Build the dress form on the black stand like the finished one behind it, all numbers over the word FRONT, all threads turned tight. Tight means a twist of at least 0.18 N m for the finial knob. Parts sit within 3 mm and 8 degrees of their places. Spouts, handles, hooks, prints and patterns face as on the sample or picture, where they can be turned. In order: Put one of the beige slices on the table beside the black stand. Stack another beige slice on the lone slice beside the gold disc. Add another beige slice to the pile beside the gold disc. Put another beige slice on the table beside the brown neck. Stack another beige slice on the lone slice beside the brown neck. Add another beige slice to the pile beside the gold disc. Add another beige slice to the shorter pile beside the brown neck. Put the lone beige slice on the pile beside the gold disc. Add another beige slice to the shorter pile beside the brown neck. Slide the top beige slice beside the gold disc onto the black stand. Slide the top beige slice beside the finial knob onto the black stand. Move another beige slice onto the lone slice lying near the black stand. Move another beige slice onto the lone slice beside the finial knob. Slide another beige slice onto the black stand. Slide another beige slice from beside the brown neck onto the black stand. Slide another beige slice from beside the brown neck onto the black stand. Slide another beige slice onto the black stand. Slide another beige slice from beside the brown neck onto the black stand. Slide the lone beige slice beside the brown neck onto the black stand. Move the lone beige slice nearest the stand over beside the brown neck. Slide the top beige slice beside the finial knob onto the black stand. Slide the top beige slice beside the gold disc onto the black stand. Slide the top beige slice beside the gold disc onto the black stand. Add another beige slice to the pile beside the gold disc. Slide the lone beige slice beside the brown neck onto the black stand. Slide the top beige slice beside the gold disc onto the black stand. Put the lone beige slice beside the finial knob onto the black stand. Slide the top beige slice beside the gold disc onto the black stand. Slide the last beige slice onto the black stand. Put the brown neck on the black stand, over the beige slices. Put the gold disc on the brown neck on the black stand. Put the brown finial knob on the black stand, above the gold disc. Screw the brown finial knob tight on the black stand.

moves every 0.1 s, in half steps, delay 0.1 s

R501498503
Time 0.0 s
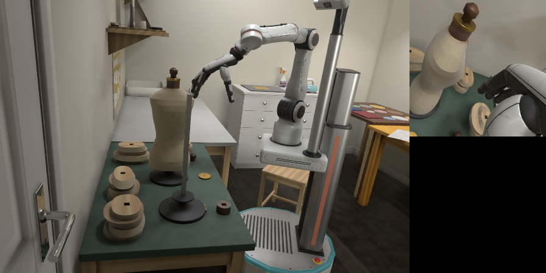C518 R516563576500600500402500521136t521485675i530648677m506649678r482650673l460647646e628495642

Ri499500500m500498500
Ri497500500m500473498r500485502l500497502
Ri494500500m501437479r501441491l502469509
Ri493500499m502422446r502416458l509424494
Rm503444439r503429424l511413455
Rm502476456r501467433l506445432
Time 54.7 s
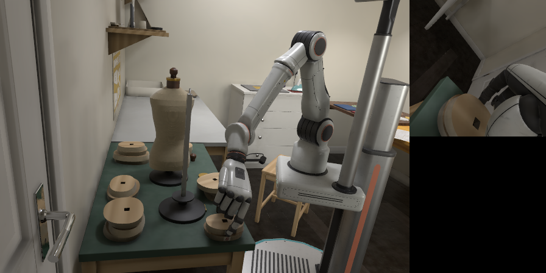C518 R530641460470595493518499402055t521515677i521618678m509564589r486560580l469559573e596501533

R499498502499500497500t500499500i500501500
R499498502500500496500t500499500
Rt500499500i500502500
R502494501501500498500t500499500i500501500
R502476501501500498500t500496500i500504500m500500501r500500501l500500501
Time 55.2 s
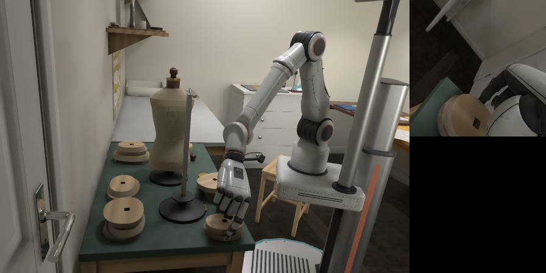C518 R530641460473596494518499402059t521512677i521620678m509564589r486560580l469559573e595502533

R496456500501502498500t500490500i500510500m500499507r500498506l500500504
R475444497503514497500t500485499i500515500m500499508r500498505l501497507
R453446493506526496500t500485500i500516500m500500508r500496506l500498504
R440458490508532496500t500485499i501511500m500500508r500499507l501496505
R437474491508534496500t501487499i501512498m500499508l501499505
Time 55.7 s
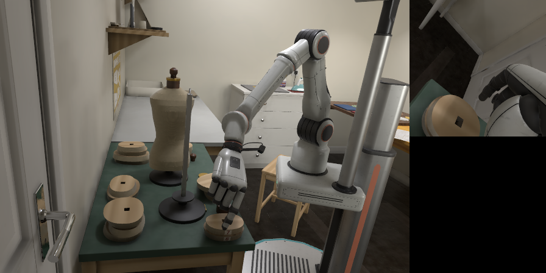C518 R525631459475597499508501400081t521497676i521636678m509563596r486558586l469557578e599500536

R435482491508536496500m500499506r500501505l501499505
R434482493505536498500t500496499r500500503
R434484493504536500500m500500502
R434486494504536500500m500500501
R434490494504538501500l501500501
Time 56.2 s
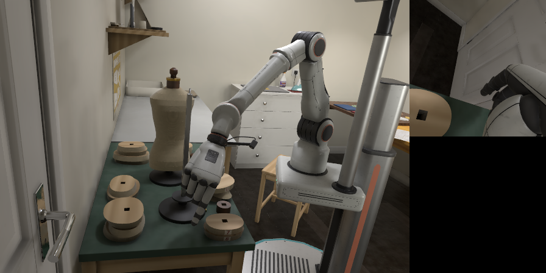C518 R507626457481597512476508403100t521484675i522648676m509562605r486557593l470555584e594502532

R436492495504536501500
R438492496501536503500
R437492498501536503500
R437492498503536503500
R439494498503536503500
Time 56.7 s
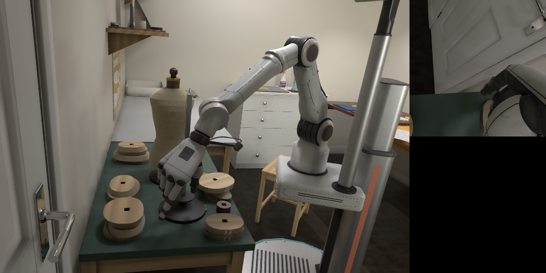C518 R490623456488597520444510418100t521484675i522648676m509562605r486557594l470555585e586507526

R440494501502536505500
R439494503504536506500
R441496503504536508500
R443498504504536508500
R445500505501536509500
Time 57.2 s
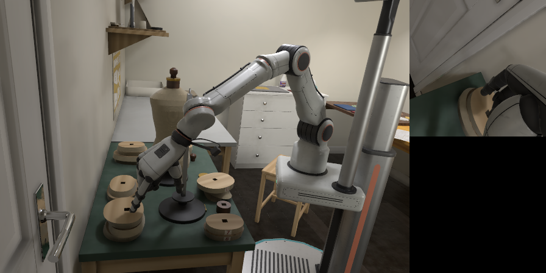C518 R473622456494596526420511441100t521484675i522648676m509562605r486557594l470555585e578515519

R445500505501536509500
R449502504503536510500
R452504503505534510500
R454504504505534510500
R456506505503534510500
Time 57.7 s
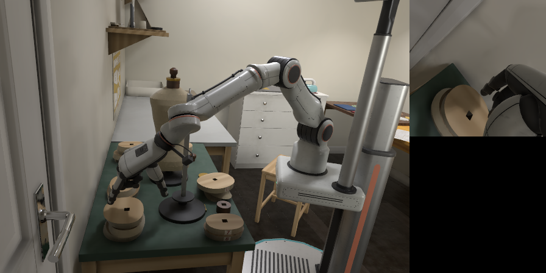C518 R458622457497596528404505472100t521484675i522648676m509562605r486557594l470555585e570526512

R463516503503528510500
R473526503502522507500
R486528503502514505500
R495524502
hold
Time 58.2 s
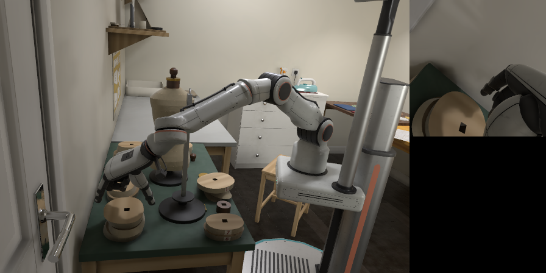C518 R449627458498595530400499496100t521484675i522648676m509562605r486557594l470555585e563538506

hold
R503498503
hold
hold
R502496501
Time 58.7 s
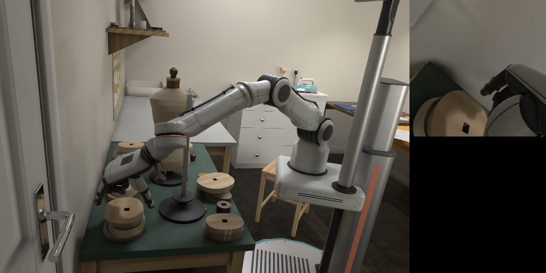C518 R448629458497595531400499495100t521484675i522648676m509562605r486557594l470555585e563539505

hold
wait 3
R502510501t500510502i500489502
R500522500t500516502i500483502
R499526502t500516501i500484501
R501522503t500511500i500488500
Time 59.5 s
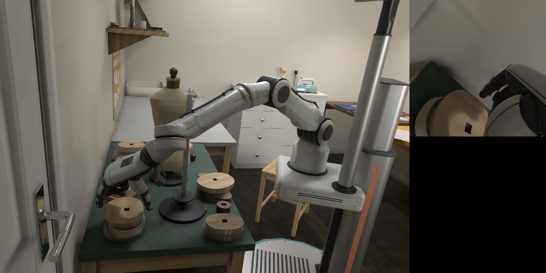C518 R448632458497595531400499495086t521493677i522638678m509562605r486557594l470555585e562541505

R503518503t501505501i500494501l500500499
R503518503m500500498r500500498l500500498
Rm500500497r500500497
Rt502508502i501492502m500500496r500501497l500501497
R504498501t501510501i500490501m500500497r500501497
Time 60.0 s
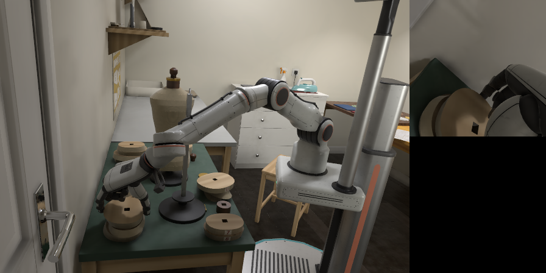C518 R448636458497595531400499495082t521495676i521635678m509562604r486557592l470555583e561542504

Rt501512501i500488501m500500497l500501498
hold
Rt501513502i501487502m500500498r500500498l501500499
Rt500514502i501486502l501500499
Rt500515502i501485502m500500499
Rt500516502i501483502m500500499l500500499
Rt501518502i501482501r499501499l500500499
hold
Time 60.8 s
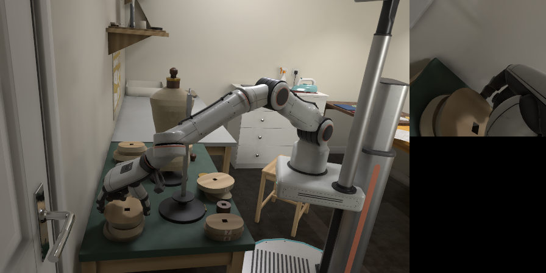C518 R448636458497595531400499495081t521496676i521633678m509562598r486558587l470557579e561542504

Rt501520502i501481501m500500498r500501498l500500499
Rt501521502i501480502
Rt501522502i501479502l501500499
Rt501523502i501478502m500500499
Rt501524502i501477501r499500499l501501499
Rt501526502i501476501m500500499
Rt501527502i501475501m500500499l500501499
R501496503t501528502i501474501r500501499
R503480503
R505456504500498500500t501530502i501472501m500500499r500501499l501500499
R512420509501492496500t501531502i501471501r500500499
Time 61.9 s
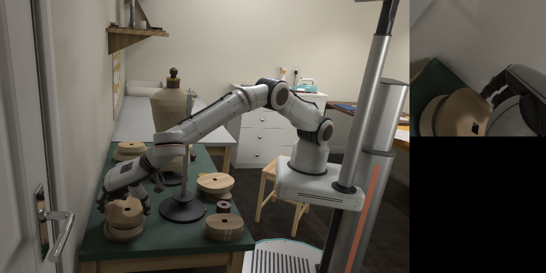C518 R448636458498595531400499495080t521496677i521633678m509562595r486559585l469558577e562542505

R519398518501486492500t501532502i501470501m500501498r500500498l501500499
R526388529502478490500t501533501i502468500
R531392537502474488500t501534501i502467500l500500499
R533394542500472487500t501535501i502466500m500500499r500501499
R532398551500472487500t501537501i501465500
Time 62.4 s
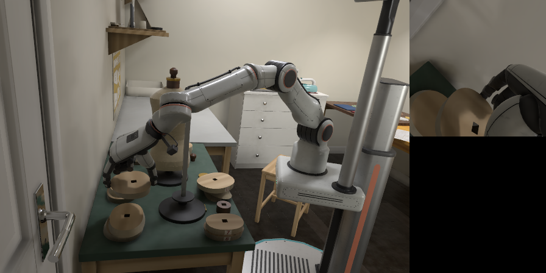C518 R453610463499595532402505480080t521496677i522633678m509563593r486559583l469558575e569526513

R533404561499470487500
R532410570499468487500t502539501i502463500m500500499r499501499l501501499
R532418580496464488500
R534434585493464489500t501541500i502461499m500500499
R536456592493464491500
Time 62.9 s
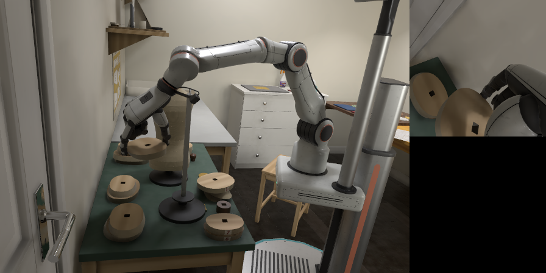C518 R461586480499595531414514452080t522496677i522633678m509563592r485560582l469559574e580510529

R540480594494462493500t501543500i502459499m500501499r500500499l500500499
R547510590494462498500
R555534582494462500500t501545499i503457498m500500498r500501498
R566550574494462500500
R578556566495464502500
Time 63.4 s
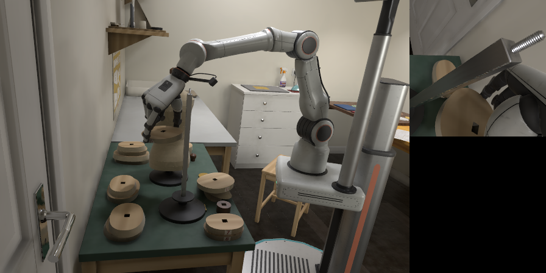C518 R472584502491597524437513424080t521497677i521633678m509564590r485561581l469559573e593501543

R587558552495464502500
R593558541495464502500
R594560533494466504500
R596564528494466504500
R596566523496466505500
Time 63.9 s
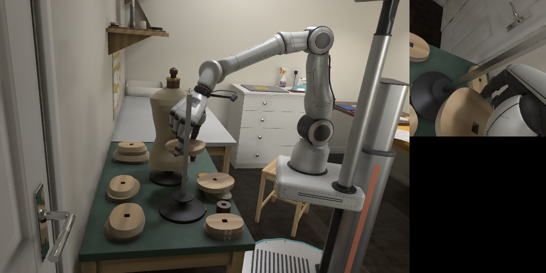C518 R494600515479597514465506406080t521497677i522633678m509563589r486561580l469559573e609496550

R595566521496466505500
R596568519494468504500
R589568514494470504500
R569566511497478503500
R544560508498486499500
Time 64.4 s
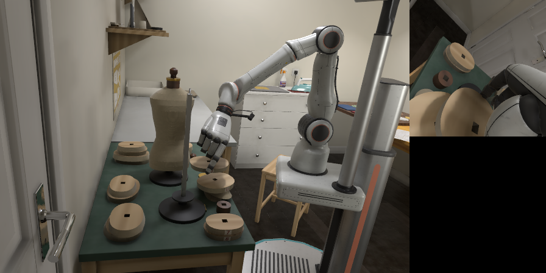C518 R518618519469595501495499400080t521497677i522633678m509563589r486561580l469559573e618495552

R520548503499492497500
R508536501
R502520501
R502512501
hold
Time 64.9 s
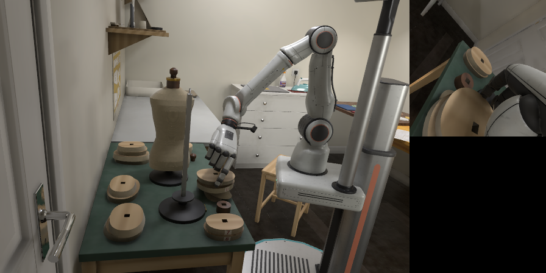C518 R524630520469595498502498400080t521497677i522633678m509563589r486561580l469559573e612495552

hold
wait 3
Rt501523501i501477501
R499500502499500497500t499500500i500499500
Rt500499500i500501500
R499498502500500496500t500499500i500501500
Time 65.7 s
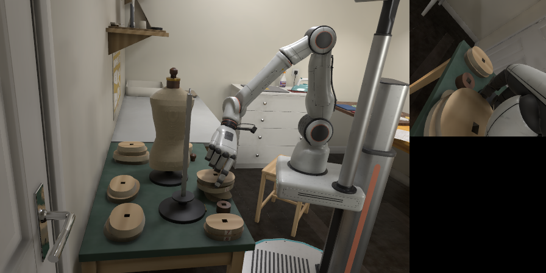C518 R524630520470595498502498400081t521496676i522633678m509563589r486561580l469559573e611495552

Rt500499500i500501500
R500494500499500497500t500499501i500502501
R502476501501500498500t501493500i500509500m500499506r500497504l500499502
R496456500501502498500t501493499m500498510r500498504l502496505
R469444497503514497500t501496499m500499512r500497509l501498507
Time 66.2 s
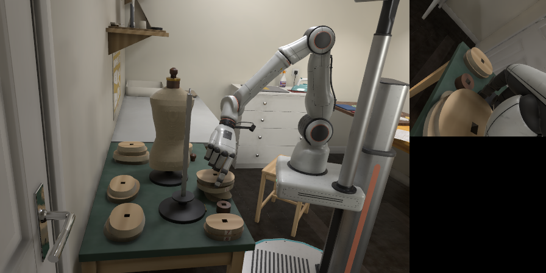C518 R524629520473596498502498400089t521491677i522640678m509563590r486560581l469559574e611495552

R439446492506526496500t500501500m500500509r500499507l501499504
R419458487508532495500t500501501m500500506r500500505l500500503
R413470487508534496500r500500503l501500502
R413478487507536498500r500500503l501500502
R411480488507536498500r500500503l501500502
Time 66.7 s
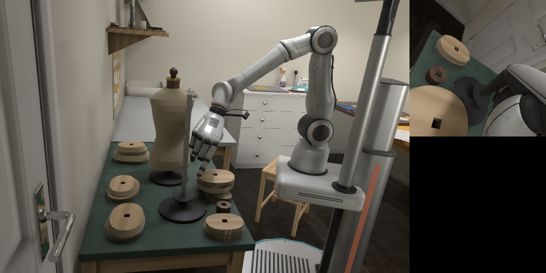C518 R511617518477597508483504402094t521488676i522645678m509561604r486558590l469556580e610496551

R409484487507536498500m500501501r500500502l500500503
R407488486506538500500r500499502
R404490488506538502500
R402494489503536503500
R400498492501536503500
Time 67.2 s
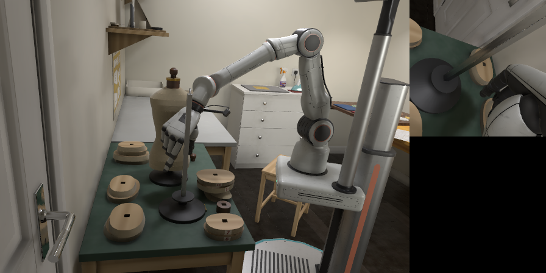C518 R484613515487597522448512416094t521488676i522645678m509562606r486557594l469556584e596499547

R399502496501538503500
R401506503500538504500
R402510510502536505500
R408516512502536507500
R417524511501536509500
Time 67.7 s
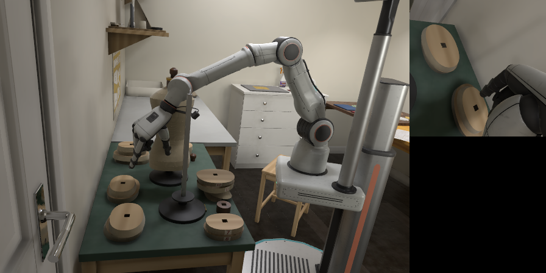C518 R459614514496597526424514437094t521488676i522645678m509562606r486557594l469556584e576509542

R430532504502536511500
R442536495502536511500
R454538485504536512500
R462542481505534515500
R473544481506528513500
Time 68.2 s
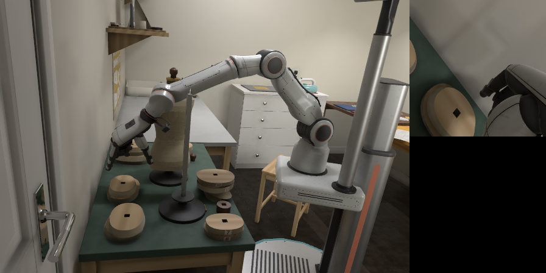C518 R439622515500596527406509466094t521488676i522645678m509562606r486557594l469556584e563521536

R482546485505520510500
R492538493504510508500
R498530499
R501514503
R504506501500500500500
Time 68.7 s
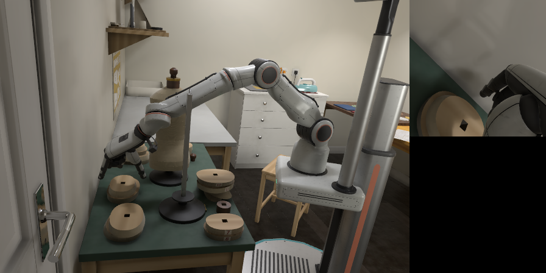C518 R433633511498595531401503486094t521488676i522645678m509562606r486557594l469556584e557529531

hold
hold
R504510501t500504500i500498500
R504522501t500510500i500492500
R504526501t500513500i500487500
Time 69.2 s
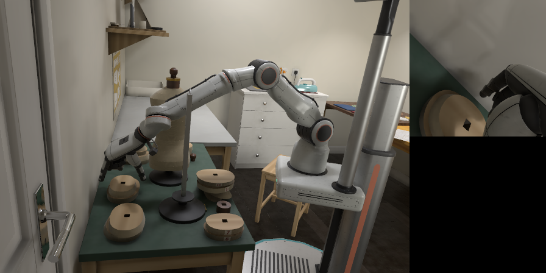C518 R433635511498595531401502486093t521489676i522644678m509562606r486557594l469556584e557529530

R502520501t500512500i500488500
R502514501t500513500i500487500
R502510501t500514500i500487500
Rt500513500i500487500
Rt500501500i500499500
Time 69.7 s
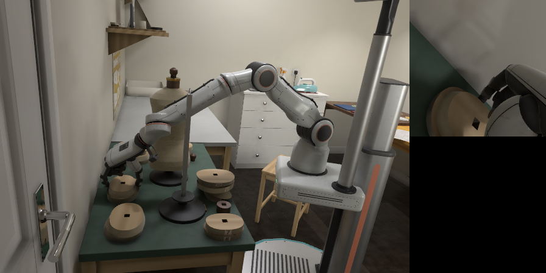C518 R434641511498595531401503486062t521509676i522623678m509562606r486557594l469556584e556531530

Rt501515500i501485500m500500498r500501498l501500498
Rt502531498i502469498m500499495r500500496l501501496
Rt503544494i504457494r500500496
Rm500500495r500500496l501501496
Rt503545493i504457493m500500495r500500496l501501497
Ri503457493r500500496l501501497
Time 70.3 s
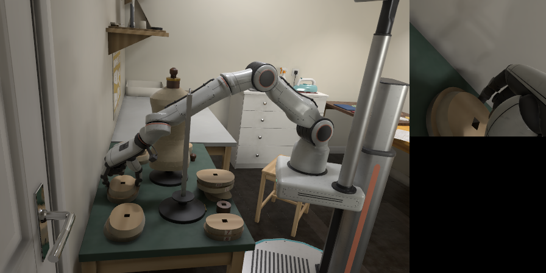C518 R434641511498595531401502486059t521511677i522621678m509562600r486557589l470557580e556531530

Rm500500496r500501496l500501497
Rm500500496r500501496l500501497
hold
R504496501m500500496r500501496l500501497
R504480501
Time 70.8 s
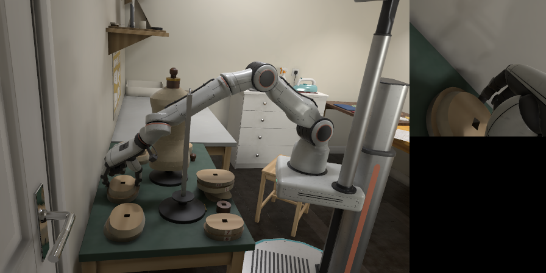C518 R434641511498595531401503486059t521511677i522621678m509562593r486558583l470559575e556531530

R504458500500498500500m500501497r499501497l500501497
R510426491500490496500
R520406482497482490500m500502498r499502499l500500499
R528396472496476488500
R534400466497472486500
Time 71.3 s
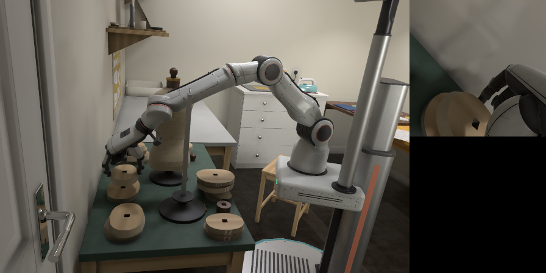C518 R437625508499595530403507477060t521511677i522621678m509564589r486559580l469560572e560526531

R539406459497470484500
R545410455496470483500
R550416446497470486500
R553426439500470489500
R558438430504470491500
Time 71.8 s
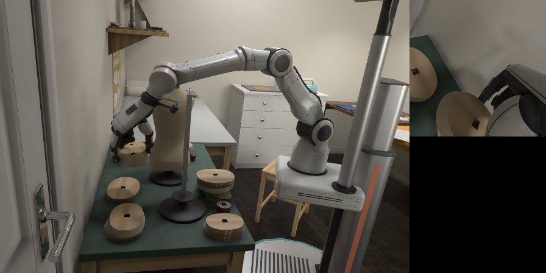C518 R448602495502596529415517451060t521511677i522621678m509564589r486560580l469560572e568518532

R562452425505470491500
R568462421505470493500
R572470422506472496500
R579482425505470498500
R586492430503468499500
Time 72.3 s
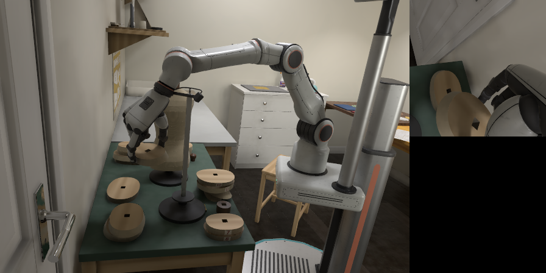C518 R463592477499594534430523432060t521511677i522621678m509564589r486560580l469560572e575513528

R589506444501466498500
R593516456498464499500
R592528471494464500500
R588536482489466500500
R585546491487466501500
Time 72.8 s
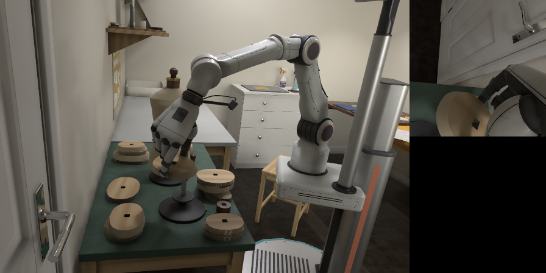C518 R488596462486594531458523412060t521511677i522621678m509564589r486560580l469560572e589505529

R582550499487466501500
R582556503487466501500
R584560504487466501500
R586562504489466502500t504544493r500501499
R586562504489466502500
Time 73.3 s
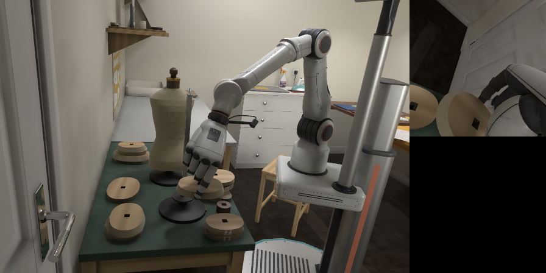C518 R510611460475596514489511401060t521511677i522621678m509564589r486560580l469560572e601499536

R586566504489466502500
R580566504488470504500
R562566504490478503500
R540560502494486500500
R518550503498492499500
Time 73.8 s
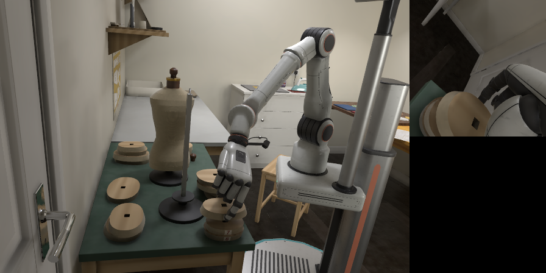C518 R529628460469595498514503401060t522511677i522621678m509564589r486561579l469560572e605498539

R506536502
R503520503
R501512503
hold
hold
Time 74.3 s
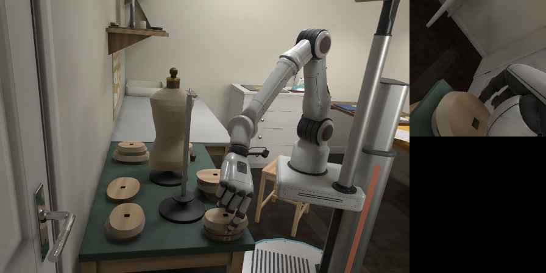C518 R530635460469595497517503401060t522511677i522621678m509564589r486561579l469560572e600499536

R502500501499500497500t502533496i502467496
Rt501511500i501489500
R499500502499500497500t500499500i500501500
R499498502500500496500t500499500i500501500
Rt500499500i500502500
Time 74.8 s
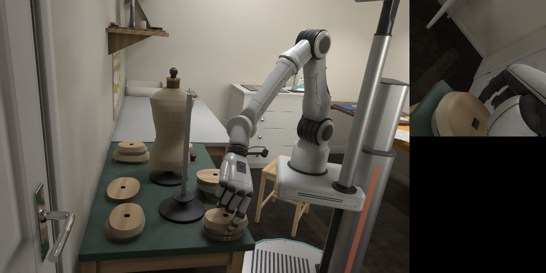C518 R530635460471596497517502401063t522509677i522623678m509564589r486561579l469560572e600500535

R499494502501500498500t500498500i500502500
R499476502t500494500i500505500m500499503r500499502l500499502
R497452501500502500500t500490500i500511500m500499508
R487424506499506497500t500487500i500514500m500499508r500497509l501497507
R475406510500512496500t500485499i500515499m500500509r500498506l502496506
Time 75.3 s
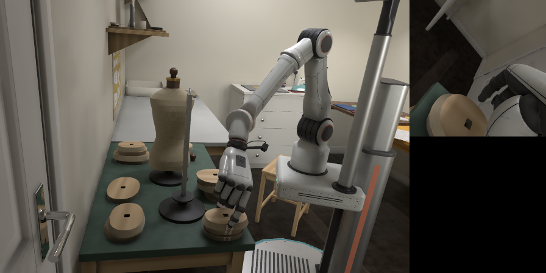C518 R530628460473596498516502401076t521501677i521632678m509563594r486560581l468559574e602499537

R465400513500518496500t500486498i500513498m500500508l501498507
R459398512501520496500m500499507r500500503l501499505
R456400514501522496500l500501504
R454400515501524498500r500500503l501500503
R455402513501524498500m500500501r500500503
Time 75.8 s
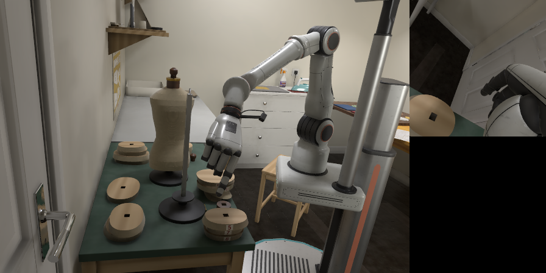C518 R520602463476597502498501400099t521485675i521648676m509562605r486558590l469556583e611496544

R455400511501524498500r500500503
R456402514501524498500r500500503
R458402516501524498500r500499502
R459402519501524498500
R459402523501524498500
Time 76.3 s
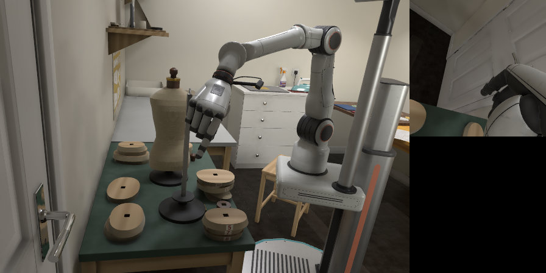C518 R508576467480598507476502403099t521485675i521648676m509562605r486557594l470555584e613495546

R460402528501526498500
R458406531501528498500
R454412538501530498500
R449424545499532497500
R442450553499534497500
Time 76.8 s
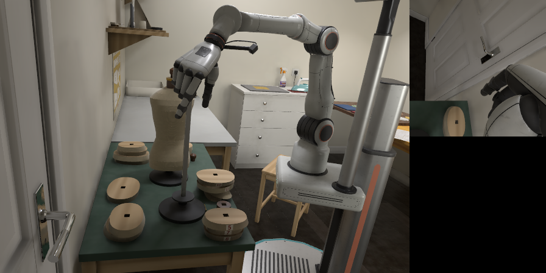C518 R496551475485598511451503413099t521485675i521648676m509562605r486557594l470555584e610496545

R438480558499536497500
R434514556499536497500
R432540551499536497500
R431562542499536497500
R432574532501534498500
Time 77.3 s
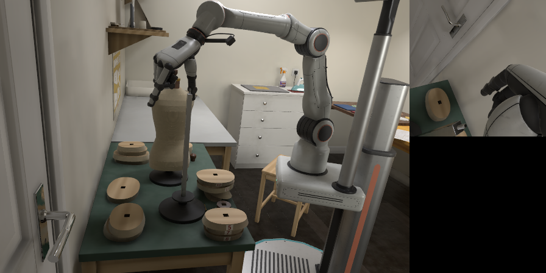C518 R480550488493599513427503432099t521484675i521648676m509562605r486557594l470555584e601498543

R434582522501532498500
R436586512500532500500
R439590509497532501500
R443592509497528501500
R446594512497526501500
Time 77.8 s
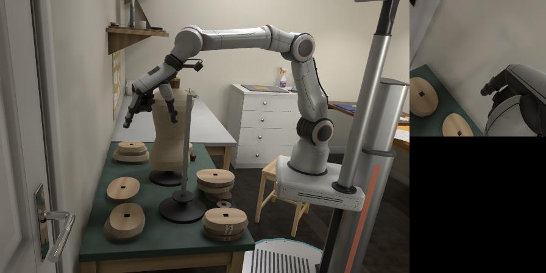C518 R461574494501599512408506460099t521484675i521648676m509562605r486557594l470555584e587503539

R451596518497526503500
R457594524496526505500
R460594528496524505500
R462596533494522504500
R465598536494522504500
